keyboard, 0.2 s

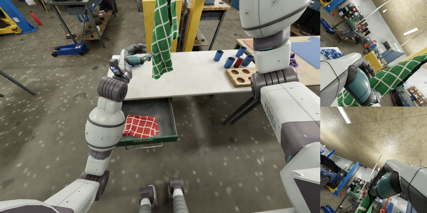R 31 -49 623, -61 50 61, -36 -86 35, 0, tips 20 55 153, 33 64 154, 5 64 156. L -64 281 499, 81 1 59, 59 0 -81, 51, tips 21 -22 153, 30 -93 155, 6 -93 154. Base. Camera 1444, 0 83 55, 100 0 0

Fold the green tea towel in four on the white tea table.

L> x1 B 5 -11 0.0
